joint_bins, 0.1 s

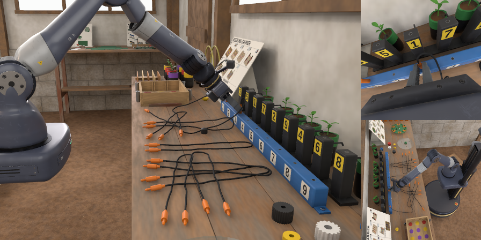R joints -19 55 70 -47 18 59, 727 176 66, 70 0 -71, 1 -100 0, 11. Torso joints 484. Base. Camera 391 -924 373, 12 95 -30, 99 -12 0

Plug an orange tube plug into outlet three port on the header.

128 128 128 128 128 128 1 128 128 128 128
